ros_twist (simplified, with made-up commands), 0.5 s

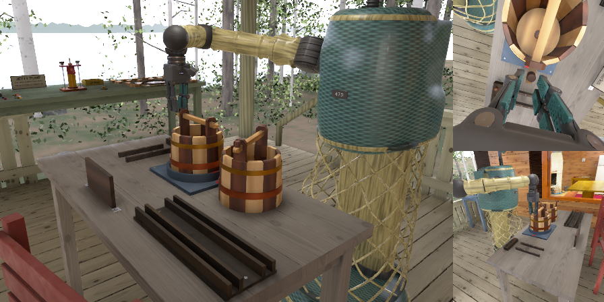R 608 -395 1008, 0 -1 -100, 100 -4 0, 28. Base. Camera 1326 687 1271, -63 -71 -32, -75 66 1

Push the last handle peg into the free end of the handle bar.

twist: {linear: {x: 0.000, y: 0.002, z: 0.058}, angular: {x: 0.00, y: 0.00, z: 0.00}}
gripper: {position: 0.028}
cmd_vel: {linear: {x: 0.000, y: 0.000}, angular: {z: 0.000}}
